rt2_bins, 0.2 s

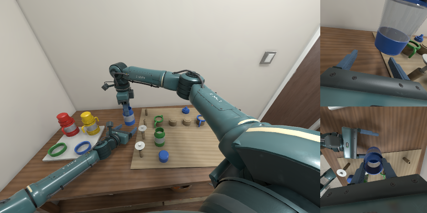R 581 -171 998, 0 0 -100, 90 -44 0, 45. L 595 -154 866, 63 -72 -30, -75 -66 -1, 88. Base. Head -35 34. Camera 102 -50 1334, 68 -47 -56, -57 -82 0

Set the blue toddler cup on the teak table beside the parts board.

0 135 136 98 128 128 128 173 128 128 128 128 128 128 51 128 128 128 128 128
